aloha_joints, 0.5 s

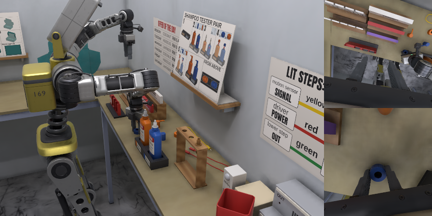R joints 91 2 -120 94 -92 60 61, 363 31 14, 1 0 -100, 51 -86 0, 34. L joints 117 56 -87 105 -68 109 -122, 389 252 352, 0 0 -100, 7 -100 0, 48. Torso joints 471. Base. Camera -17 -1375 793, 31 86 -41, 94 -35 0
[2.037, 0.977, -1.524, 1.840, -1.191, 1.907, -2.135, 0.44, 1.581, 0.042, -2.098, 1.634, -1.602, 1.045, 1.069, 0.31, 0.471, 0.000, 0.000, 0.000]

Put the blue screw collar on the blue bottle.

[2.038, 0.978, -1.524, 1.840, -1.191, 1.907, -2.135, 0.44, 1.682, 0.088, -2.017, 1.715, -1.517, 1.122, 0.812, 0.20, 0.471, 0.000, 0.000, 0.000]
